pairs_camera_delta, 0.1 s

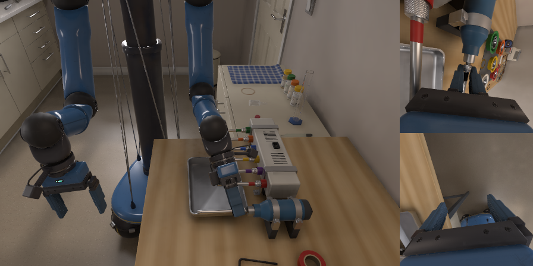R -293 188 662, 16 87 47, -99 14 9, 94. L 98 201 692, 28 95 -14, 3 -15 -99, 17. Camera 1520, 1 -78 -62

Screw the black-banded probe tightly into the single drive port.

R: position x=+0 y=+0 z=+0 | L: position x=+0 y=+1 z=+0 rotation rx=+8.1 ry=-0.1 rz=+0.3 grip=-17
